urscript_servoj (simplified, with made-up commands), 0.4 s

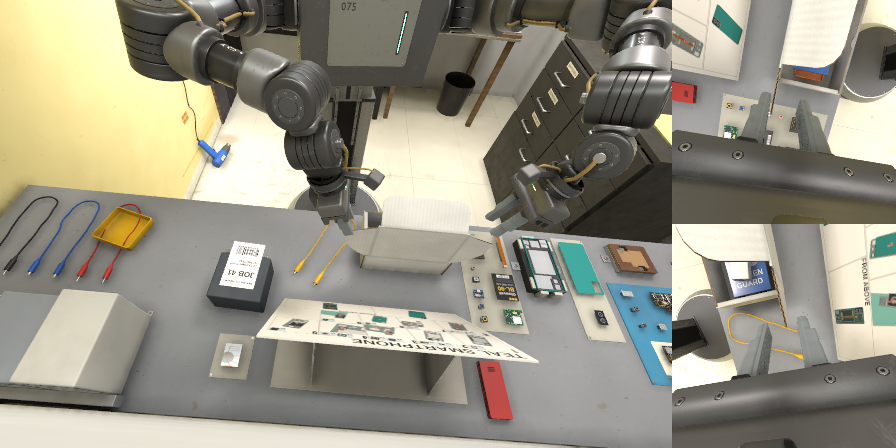R joints 104 25 -101 93 -63 14 -98, 582 -102 1055, 9 35 -93, 99 -17 3, 30. L joints 113 28 -119 78 -57 37 -132, 623 198 1084, 0 -37 -93, -98 17 -6, 30. Torso joints 771. Base. Camera 929 -205 1584, -54 12 -83, 11 99 7
right: servoj([1.8171, 0.4393, -1.7677, 1.6263, -1.0939, 0.2508, -1.7144])
right: rq_move(185)
left: servoj([1.9756, 0.4802, -2.0759, 1.3622, -0.9935, 0.6464, -2.3103])
left: rq_move(185)
set_torso([0.771])
set_base([0.000, 0.000, 0.0000])

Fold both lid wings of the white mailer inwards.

right: servoj([1.8173, 0.4404, -1.7672, 1.6287, -1.0938, 0.2505, -1.7134])
left: servoj([1.9287, 0.4520, -2.1368, 1.2522, -0.9849, 0.6928, -2.3905])
set_base([0.000, 0.000, 0.0003])
